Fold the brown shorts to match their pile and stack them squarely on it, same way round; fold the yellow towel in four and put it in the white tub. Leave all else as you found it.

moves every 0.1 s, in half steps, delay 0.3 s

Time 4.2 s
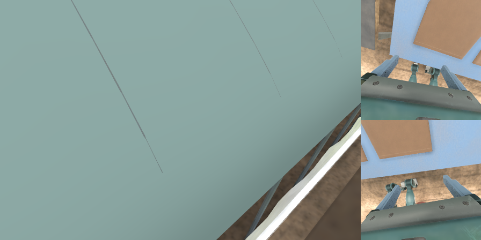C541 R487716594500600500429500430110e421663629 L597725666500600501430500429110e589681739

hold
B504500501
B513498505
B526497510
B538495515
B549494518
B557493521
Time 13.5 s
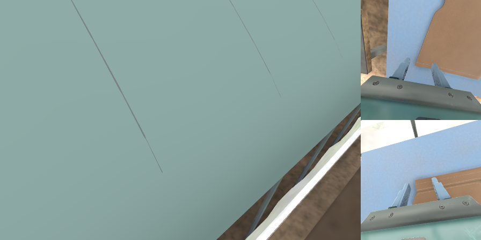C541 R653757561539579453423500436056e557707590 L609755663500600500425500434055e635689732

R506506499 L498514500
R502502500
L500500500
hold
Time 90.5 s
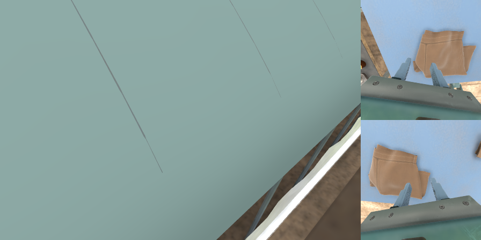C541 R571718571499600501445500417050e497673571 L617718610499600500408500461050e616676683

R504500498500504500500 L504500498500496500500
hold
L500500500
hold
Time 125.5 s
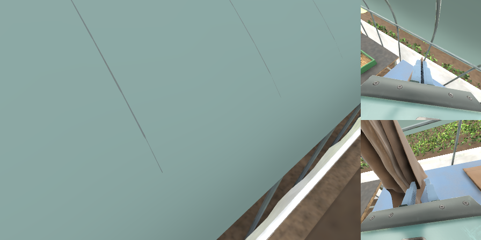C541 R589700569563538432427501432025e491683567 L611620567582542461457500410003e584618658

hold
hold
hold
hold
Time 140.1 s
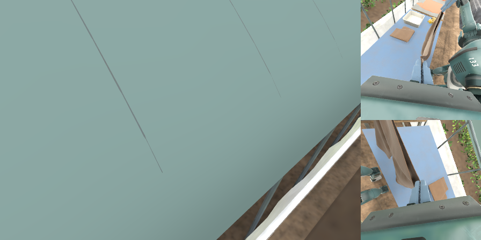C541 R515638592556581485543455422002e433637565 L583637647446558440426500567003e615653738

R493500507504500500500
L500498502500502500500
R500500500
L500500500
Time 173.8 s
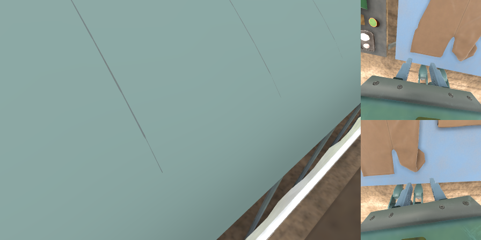C541 R523681572500600500435500424045e451647558 L605680641500600500423500436046e618641713

R500550500e500548500 L500550500e500546502
R500556500e498550498 L500556500e502550502
R500548500e500544500 L502546500e502544500
R500540498e500540500 L500540500e500540500
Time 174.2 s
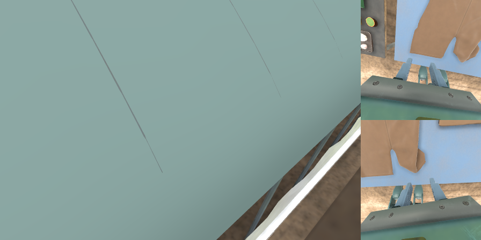C541 R523689572500600500435500424045e451655558 L605688641500600500423500436046e618649713

R500540500e500540500 L500540502e500540500
R500540500e500540500 L500540500e500540500
R500536500e500538500 L500536500e500538500
R500538500e500538500 L500538500e500538500
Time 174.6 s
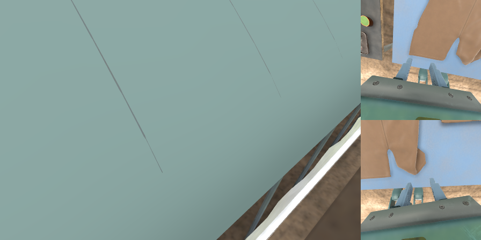C541 R523699572500600500435500424045e451665558 L605699641500600500423500436046e618658713

R500538500e500538500 L500538500e500538500
R500536500e500538500 L500536500e500538500
R500536500e500538500 L500536500e500538500
R500538500e500538500 L500538500e500538500
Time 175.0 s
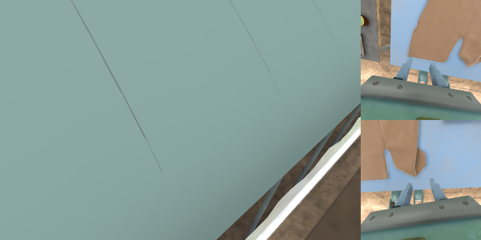C541 R523707572500600500435500424045e451673558 L605707641500600500423500436046e618667713

R500538500e500538500 L500538500e500538500
R500536500e500536500 L500536500e500538500
R500536500e500536500 L500536500e500536500
R500536500e500536500 L500536500e500536500
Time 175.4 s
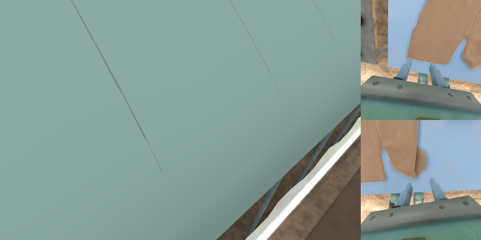C541 R523715572500600500435500424045e451681558 L605715641500600500423500436046e618675713

R500534500e500536500 L500534500e498534500
R500524500e502532502 L500524500e498532498
R500512500 L500512500
hold
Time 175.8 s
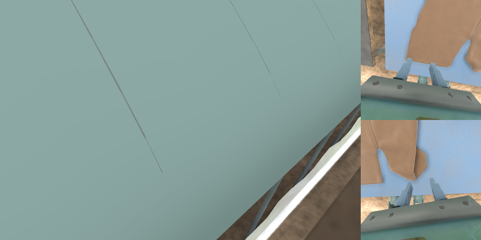C541 R523723572500600500435500424045e451689558 L605723641500600500423500436046e618683713

hold
hold
hold
R500506500500506500500 L494506485498500502468
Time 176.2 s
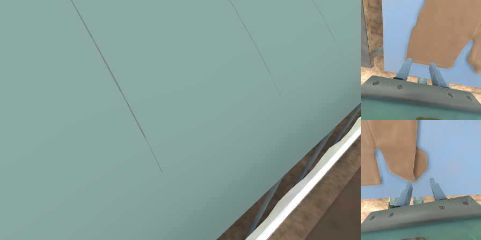C541 R523725572500600500435500424045e452691558 L605725641500600500423500436046e618685713

R498510500500510500500 L486512467498500504500
R496518498500516500500 L480518448497500506500
R494522499500522500500 L476522434495500507500
R494526499500526500500 L471526429493500507500
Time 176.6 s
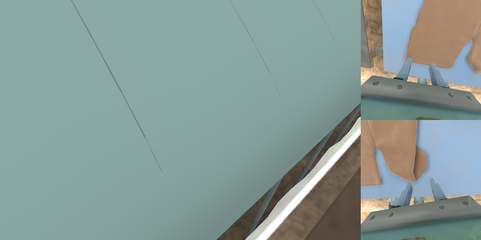C541 R523726572500600500433500426045e451692558 L604726639499600499423499436035e618685710

R496526497500528500500 L471526427493500507500
R496526498500528500500 L471526429491500509500e494504446
R494526499500528500500 L471528429491500509500
R494528499502530500500 L474530431491500509500
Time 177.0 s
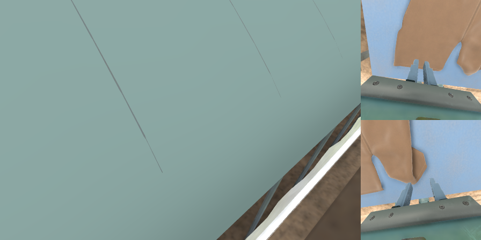C541 R521731572500600500422500438045e449694558 L599731625494600496423493436014e618686698

R496530498502532500500 L476530434491500509500
R496530500500530500500 L477530440491500509500
R498528500500530500500 L477528446491500509500
R498532500500528500500 L480532450493500509500
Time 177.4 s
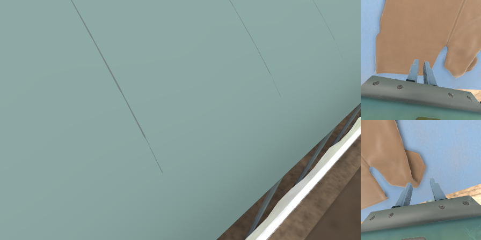C541 R520737571500600500410500456045e447696558 L593737610487599490424484437014e616689687

R498536500500526500500 L482536452493500509500
R500544500500520500500e496508498 L484544450493500509500e490522465
R500550500500514500500 L484552448495500507500
R500556500500514500500 L482558450495500505500
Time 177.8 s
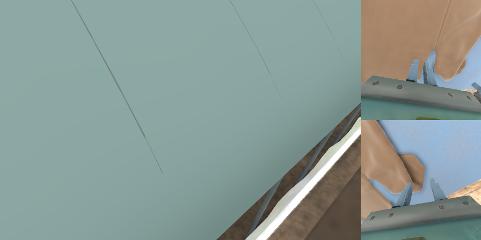C541 R520743572500600500403500477045e446699557 L589743598481597485426476438014e615694679

R498560500500514500500 L482562454495500505500
R500558500500512500500 L488558465495500505500
R500554500500510500500 L491554479497500504500
R500542500500506500500 L495542489496500502500
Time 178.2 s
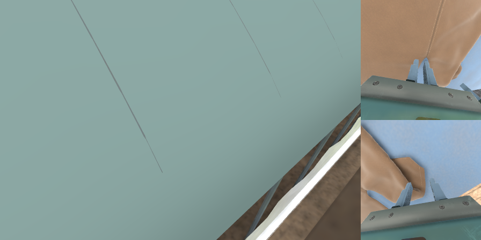C541 R520754572500600500401500489045e446702557 L585755587476595481427469439014e612700670

R500532500 L495532495
R500522500 L498520500
R500516500 L500514500
R500512500 L502510500
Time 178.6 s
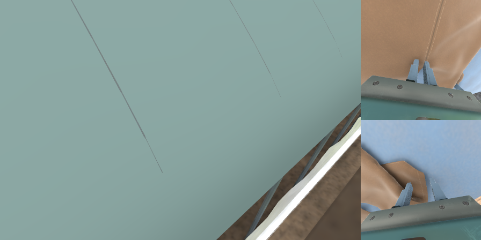C541 R520765572500600500400500495045e446707557 L583765583474594478428466440014e611706668

R500510500 L500512502
hold
hold
R500506500500500502497 L500512500
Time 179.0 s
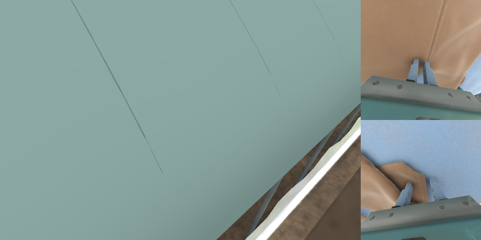C541 R520768572500600500400500495045e446708557 L583767583474594478428465440014e611707668

hold
R500506500500500502497
R498506500
R498506500500500502497
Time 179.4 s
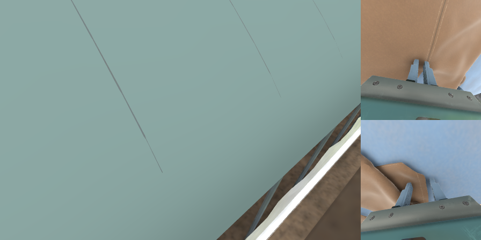C541 R520768572500600500400500495042e446708557 L583767583474594478428465440013e611707668

hold
R498506498502500502497
hold
R496506498500500502497
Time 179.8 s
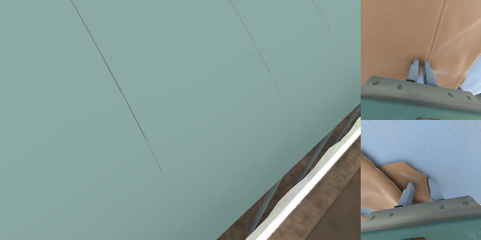C541 R520768572501600500400501495038e446708557 L583767583474594478428465440013e611707668

hold
R498506500500500502497
hold
R498506500500500502497
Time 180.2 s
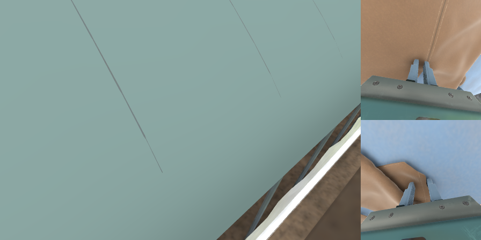C541 R520768572501600500400501495032e446708557 L583767583474594478428465440013e611707668

hold
R498506500500500504497
hold
R498506498500500502497
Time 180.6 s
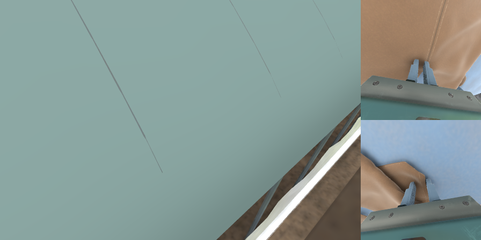C541 R520768572501600500400501496028e446708557 L583767583474594478428466440013e611707668

hold
R498506498500498502497
hold
R498506500502500502497
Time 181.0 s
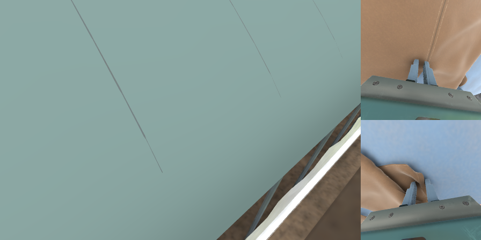C541 R520768572501600500400501496023e446708557 L583767583474594478428466440013e611707668

hold
R498506500500500502497
hold
R498506498500500502497
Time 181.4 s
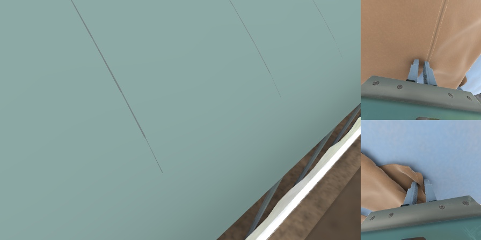C541 R520768572501600500400501495019e446708557 L583767583474594478428466440013e611707668

hold
R498506500500500502497
hold
R498506500500500502497
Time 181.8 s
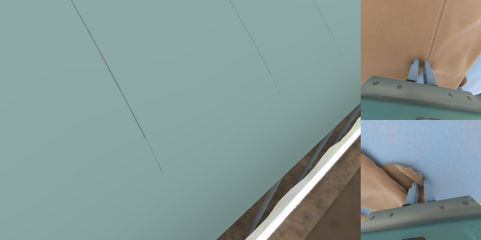C541 R520768572501600500400501495015e446708557 L583767583474594478428466440013e611707668

hold
R498506498500500502497
hold
hold
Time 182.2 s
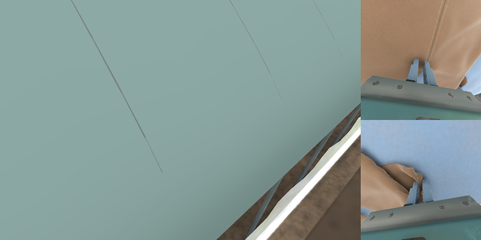C541 R520768572501600500400501496010e446708557 L583767583474594478428466440013e611707668

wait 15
R498508500502500502497
hold
R498506498
hold
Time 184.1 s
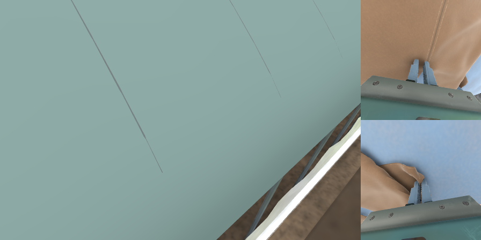C541 R520768572501600500400501496004e446708557 L583767583474594478428466440013e611707668

hold
R500506498500500502504
R498496500500502502500
R496484500500506500500
R494466503500512500500
R493452505500516500500e494474503
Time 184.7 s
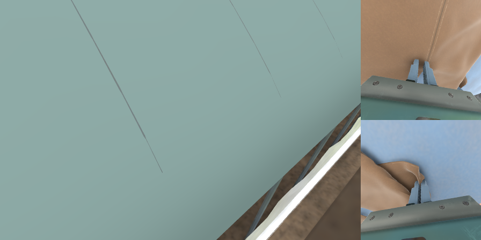C541 R519767572500600500400500496003e446708557 L583767583474594478428466440013e611707668

R493448505500516500500e494472503 Le498498500
R493448505500516500500e492478503
R491448505500516502500e494478503
R491448505500518502500
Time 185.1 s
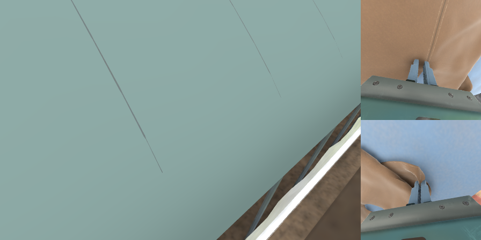C541 R518758573500600500400500506003e444703557 L583767583474594478428466440013e611707668

R490450503500522500500
R490452503500526500500
R490454503502528500500
R490454503502528500500
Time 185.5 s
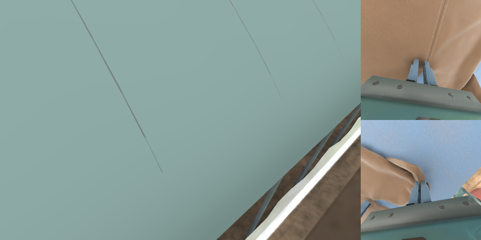C541 R516747574500600500402500520003e443699558 L583767583474594478428466440013e611706668

R488456503500530502500
R488456503500530502500
R490458501500526500500
R490464499500522500500
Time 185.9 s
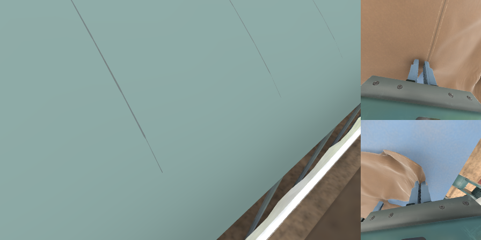C541 R513737575500600500409500541003e441695559 L583767583474594478428466440013e611706668

R492474499500518500500
R494482501500512500500
R496490500500506502500
hold
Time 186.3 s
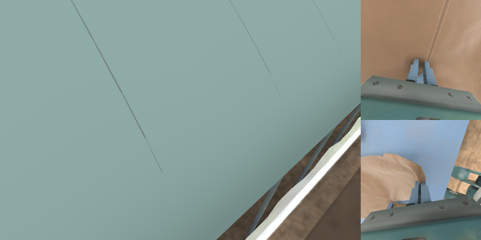C541 R511729575500600500417500555003e440692560 L583767583474594478428466440013e611706668

hold
R502502498500500500500
hold
hold
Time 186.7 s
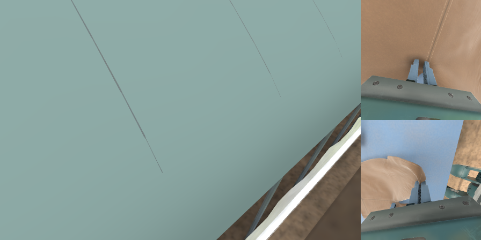C541 R511728575500600500418500558003e440691560 L583767583474594478428466440013e611706668

hold
hold
hold
R500502498
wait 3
R494508499500502500500
R490518497500504500500
R483530494500508500500
R479538494500510500500e472514505
R479542494500510500500e470516506
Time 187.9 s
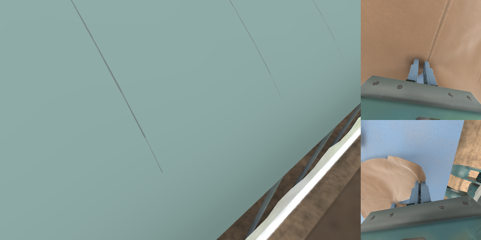C541 R510729575500600500419500558003e438693560 L583767583474594478428466440013e611706668

R481544494500510500500e474518505
R481546494500510502500e476518505
R483546494500508502500
R485544496500506500500
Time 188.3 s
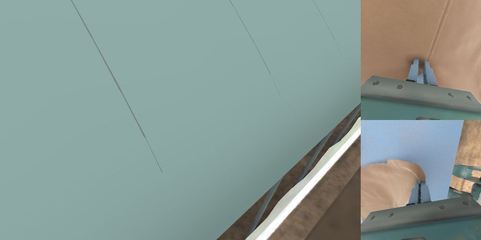C541 R506737574500600500423500563003e432696561 L583767583474594478428466440013e611706668

R485546496500506500500
R488546497
R490548497500504500500
R490548497500504500500
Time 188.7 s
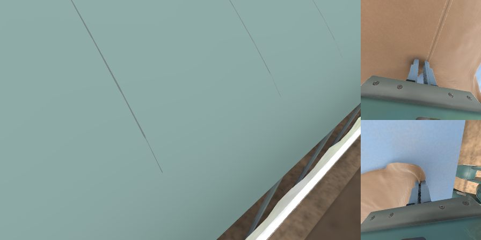C541 R502747573500600500426500568003e428700562 L583767583474594478428466440013e611706668

R490546497500504500500
R492542497
R494536497500502502500
R496528498500502502500
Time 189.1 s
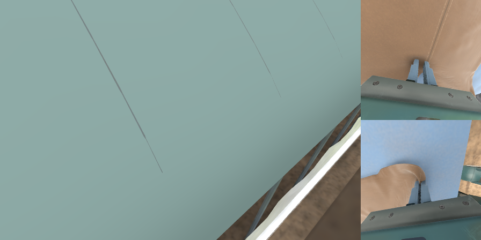C541 R500757573500600500428500570003e425704563 L583767583474594478428466440013e611706668

R498520498500502500500
R500510498500502500500
R500504498
hold
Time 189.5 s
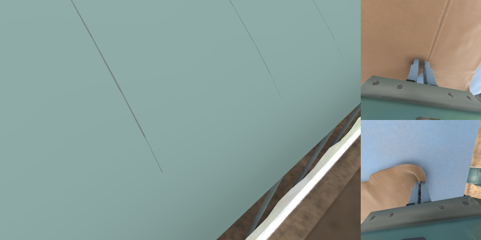C541 R499764573500600500429500571003e424707563 L583767583474594478428466440013e611706668

hold
hold
R500500500500500500540
hold
hold
